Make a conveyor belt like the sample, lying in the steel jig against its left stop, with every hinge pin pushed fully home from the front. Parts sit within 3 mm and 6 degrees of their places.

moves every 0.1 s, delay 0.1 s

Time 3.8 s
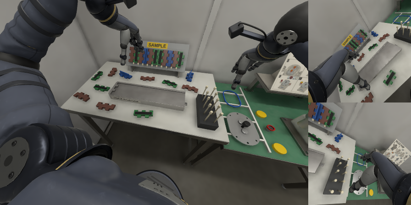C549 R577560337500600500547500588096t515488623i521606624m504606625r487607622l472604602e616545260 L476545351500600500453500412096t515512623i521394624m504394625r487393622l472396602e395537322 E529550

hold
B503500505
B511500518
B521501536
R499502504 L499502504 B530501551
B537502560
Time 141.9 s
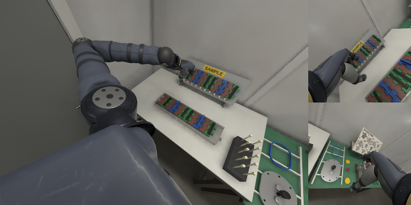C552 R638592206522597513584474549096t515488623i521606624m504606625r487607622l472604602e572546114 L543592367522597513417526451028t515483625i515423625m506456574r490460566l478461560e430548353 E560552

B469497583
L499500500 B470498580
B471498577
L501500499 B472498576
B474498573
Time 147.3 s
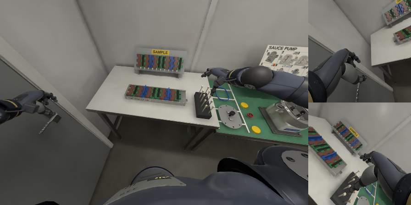C552 R569592356495597525481474595096t515488623i522605624m504606625r487591622l472598606e633546264 L385592318495597525520526405028t515483625i515423625m506456574r490460566l478461560e361548208 E489552

Ri502500500m502500500r503448451l507438465
Rr502474452l505461454
Rr501495473l502489464
Rl500500487
Rr500500498l501500497
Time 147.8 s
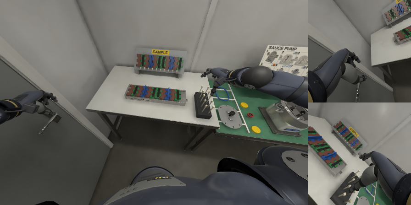C552 R569592356495597525481474595096t515488623i524605624m506606625r490540567l479538562e633546264 L385592318495597525520526405028t515483625i515423625m506456574r490460566l478461560e361548208 E489552

R499500500r500500499l501500498
R498501499499500502500
R495501498498501505500
R492502498497502507500
R488502497495502510500l500501499
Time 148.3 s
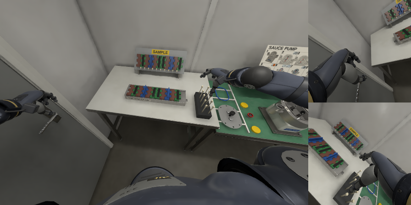C552 R567592355490597524483475595096t515488623i524605624m506606625r490540566l479538561e633546264 L385592318495597525520526405028t515483625i515423625m506456574r490460566l478461560e361548208 E489552

R486503496493503513500
R483502495492504516500
R480502494491505518500
R477500493489506520500
R475499493487506523500
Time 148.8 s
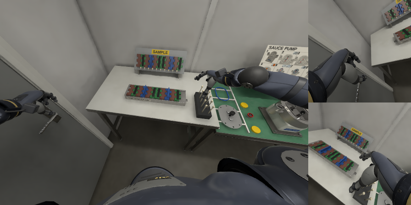C552 R555594352461592509497489599096t515488623i524605624m506606625r490540566l479539560e633547266 L385592318495597525520526405028t515483625i515423625m506456574r490460566l478461560e361548208 E489552

R474496493485508526500
R473494494483509528500
R472491494481510530500
R472488495479512531500
R473485497476513533500
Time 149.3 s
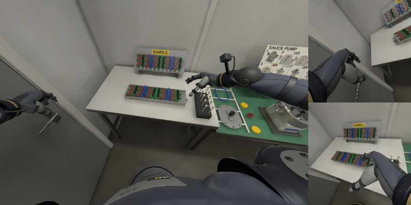C552 R541589348424565495511520597096t515488623i524605624m506606625r490540566l479539560e632549269 L385592318495597525520526405028t515483625i515423625m506456574r490460566l478461560e361548208 E489552

R475483499474514534500
R479480502471515535500e498507507
R482478505469515537500
R486477509467516538500
R492478513464517538500
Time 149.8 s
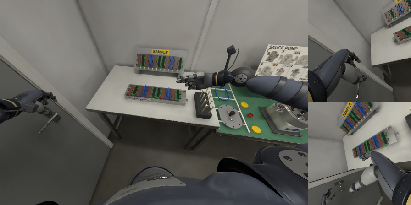C552 R528576349400502502503573568096t515488623i524605624m506606625r490540566l479539560e631552273 L385592318495597525520526405028t515483625i515423625m506456574r490460566l478461560e361548208 E489552

R497480516462517539500
R502483519460518540500
R508488522458518541500
R513493524457517541500
R517500525456517542500e497533496
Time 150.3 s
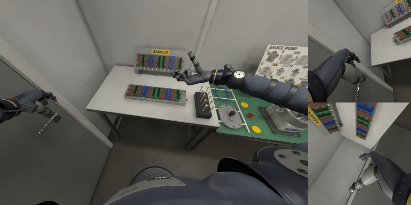C552 R531565363433454558446584504096t515488623i524605624m506606625r490540566l479539560e630555276 L385592318495597525520526405028t515483625i515423625m506456574r490460566l478461560e362548208 E489552

R521506525454517543500e496538494
R529515528446520550500
R536523527441522556500
R531527519449519549500
R525529513454516545500
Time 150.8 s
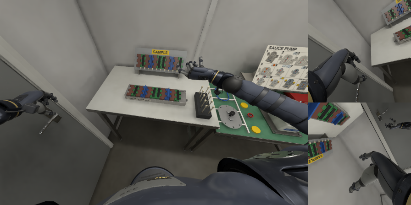C552 R544574375480487597403517483096t515488623i524605624m506606625r490540566l479539560e629568273 L385593318495597525519526405028t515483625i515423625m506456574r490460566l478461560e361548207 E489552

R523533508455516545500
R521536503456516544500
R520537499457517544500
R519536495458517543500e498516487
R517533493460517541500e498515487
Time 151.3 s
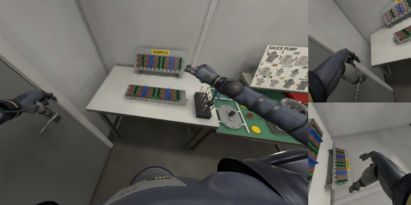C552 R557595377489558581425442531096t515488623i524605624m506606625r490540566l479539560e628575269 L385593318495597525519526405028t515483625i515423625m506456574r490460566l478461560e362548208 E489552

R518527492462518536500e498512489
R521520492466519527500e498510490
R521511492472515515500e498508493
R520502491479510505500e498506497
R518497490483505498500e499504499
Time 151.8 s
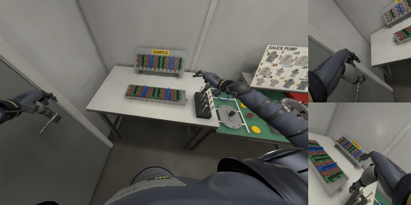C552 R566607372471587540472452583096t515488623i524605624m506606625r490540566l479539560e627581263 L385592318495597526519526405028t515483625i515423625m506456574r490460566l478461560e361548208 E489552

R516495489486502496500e499502501
R514493487487501495500e499501501
R512494485488500496500e499501501
R510493484489498496500e499501501
R509494483489497497500e499501502
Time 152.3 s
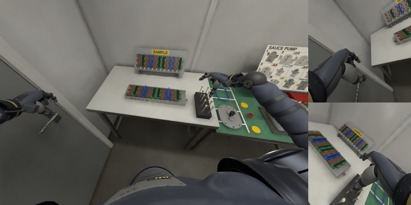C552 R575605364478596518473476593096t515488623i524605624m506606625r490540566l479539560e626583263 L385592318495597525520526405028t515483625i515423625m506456574r490460566l478461560e361548208 E489552

R508493483490497497500e500500501
R507494484491497498500e500501501
R506494485492497498500e500501501
R505494487493497498500e500500501
R504495488495497499500e500499500
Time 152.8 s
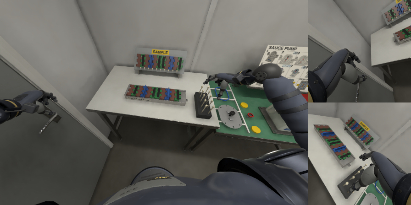C552 R579601354482598501467493594096t515488623i524605624m506606625r490540566l479539560e626584263 L385592318495597525519526405028t515483625i515423625m506456574r490460566l478461560e361548208 E489552

R503496490496498499500e500500500
R503497491496498499500e500500501
R502497494497498499500e500500501
R501499497
R500500499499500500500
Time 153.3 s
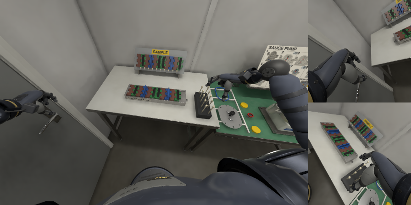C552 R580599350484599494463500593096t515488623i524605624m506606625r490540566l479539560e626584263 L385592318495597525519526405028t515483625i515423625m506456574r490460566l478461560e361548208 E489552

hold
hold
R500505500t500506501i500490501m500493500
R500511500t500512501i500485501m500488500
R500516500t500512501i500486500m500488500
R500518500t500513500i500489500m500488500
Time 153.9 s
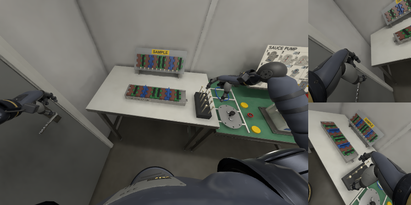C552 R580603349484598494463500593084t515496624i524593626m506598625r490540566l479539560e625585263 L385592318495597525520526405028t515483625i515423625m506456574r490460566l478461560e362548208 E489552

R500519500t500512500i500488500m500488500
R500520500t500513500i500487500m500488500
R500520499t500513500i500488500m500488500
R500520500t500511500i500488500m500488500
R500520500t500510500i500488500m500488500
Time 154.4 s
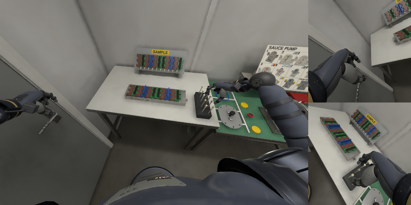C552 R580613349484598493463500593048t515515624i524575625m506580625r490540566l479539560e623590260 L385592318495597525520526405028t515483625i515423625m506456574r490460566l478461560e361548208 E489552

R500519500t500509500i500495500m500488500
R501519500t500509500i500496500m500495500
R500517500t500503500m500495500
R500513500t500504500
R500507500t500502499i500498499m500497499
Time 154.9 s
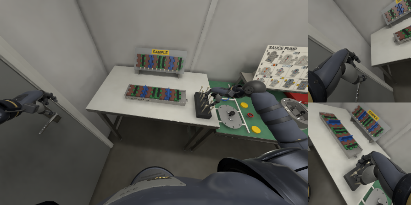C552 R580623349484598493463500593025t515526624i524566626m506567625r490540566l479539560e621594257 L385592318495597525520526405028t515483625i515423625m506456574r490460566l478461560e361548208 E489552

R500503500t501508498i499495499m500495498r500500498l500500498
Rt500501500i499500500m501500500r500500501l500500499
Ri500501501m500501501r500500501l500500501
Rr500500501l500500501
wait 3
R501506500
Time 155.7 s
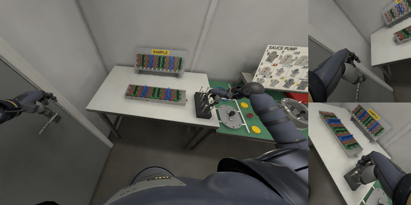C552 R580624349484598493463500593021t515528624i524565626m506565625r490540566l478539560e621594257 L385592318495597525520526405028t515483625i515423625m506456574r490460566l478461560e361548208 E489552

R503511500
R502513500
R501512500
R500509500
R500505500t500505500i500494500m500495500
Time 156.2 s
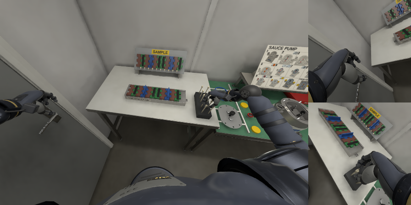C552 R581629350484598493463500593021t515528624i524565626m506565625r490540566l478539560e620596256 L385592318495597525519526405028t515483625i515423625m506456574r490460566l478461560e361548208 E489552

hold
Rt500505500i500493500m500494500
Rt500504500i500493500m500494500
Rt500504500i500493500m500495500
Rt500504500i500493499m500494499
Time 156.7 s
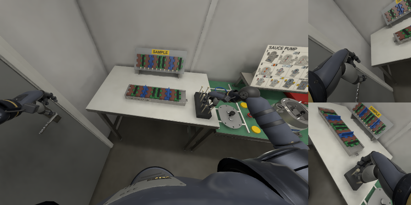C552 R581631350484598493463500593009t515534624i524558626m506559626r490540566l478539560e620596255 L385592318495597525520526405028t515483625i515423625m506456574r490460566l478461560e361548208 E489552

Rt499500500i500496499m500494499
Rt500504499i499497499m500498499
R500499500t501507498i499497499r500500497l501500498
R500494500t501507498
R500487500r500500497l501500497
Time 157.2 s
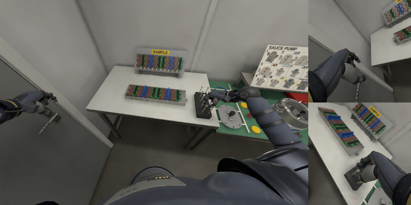C552 R581630350484598493463500593005t515534625i524553626m506555626r490540566l479539559e620596255 L385592318495597525520526405028t515483625i515423625m506456574r490460566l478461560e361548208 E489552

R500477500m500498499r500500497
R499469500r500501498l500501498
R495470501
R488477502500499499500
R473484505500498498500
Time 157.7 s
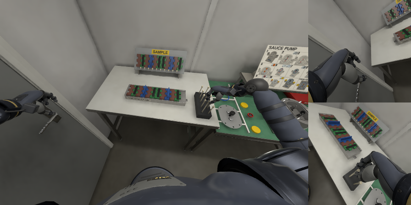C552 R580618350484599494463500593004t515535624i524553626m506556626r490541562l479540556e622592258 L385592318495597525520526405028t515483625i515423625m506456574r490460566l478461560e361548208 E489552

R458488508500496496500
R447492510500494493500e493494541
R441494510501492491500m500497499r500501499l500500499e480506548
R436497509502490490500e467516552
R434498508503488488500e457519554
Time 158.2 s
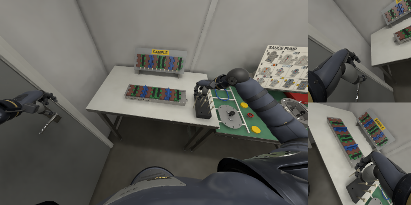C552 R558613354495600493455504589004t515535624i524553626m506556626r490541561l479540555e619589276 L385592318495597525520526405028t515483625i515423625m506456574r490460566l478461560e361548208 E489552

R433500506503487486500r500500499
R433501504504487485500
R433504501506486485500
R434507499507484485500
R434510496508483483500
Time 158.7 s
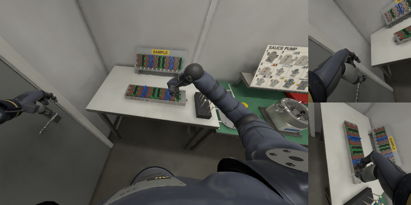C552 R523613356522598502438513577004t515535624i524553626m506556626r490541560l478540555e592597303 L385592318495597525520526405028t515483625i515423625m506456574r490460566l478461560e362548207 E489552

R435512493509482483500
R436515491512481483500
R437518489514480482500
R440522486516479482500
R444526485518478483500
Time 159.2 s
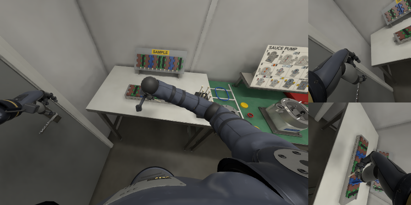C552 R486621353548580536419525554004t515535624i524553626m506556626r490541560l478540555e556597316 L385592318495597525520526405028t515483625i515423625m506456574r490460566l478461560e362548208 E489552

R450529486520477484500
R456532488521477486500
R462535491522477488500e479504495
R467537495523477490500
R470538501522478492500
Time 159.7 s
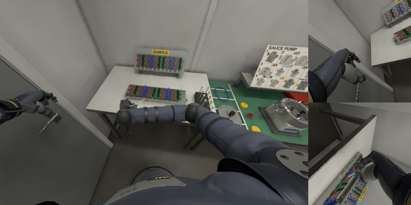C552 R463634349544547576411532532004t515535624i524553626m506556626r490541560l478540555e542598314 L385592318495597525520526405028t515483625i515423625m506456574r490460566l478461560e362548208 E489552

R473538505520479494500
R478532507515484496500
R484524508510490498500
R490514507505495500500
R495508504
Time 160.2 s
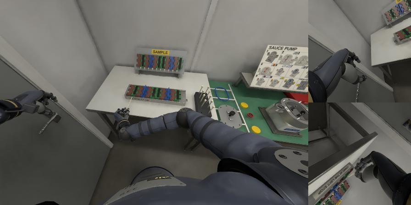C552 R448649352520514597407535514004t515535624i524553626m506556626r490541560l478540555e533602309 L385592318495597525520526405028t515483625i515423625m506456574r490460566l478461560e362548208 E489552

R498503502t502506498m500497498
hold
hold
hold
hold
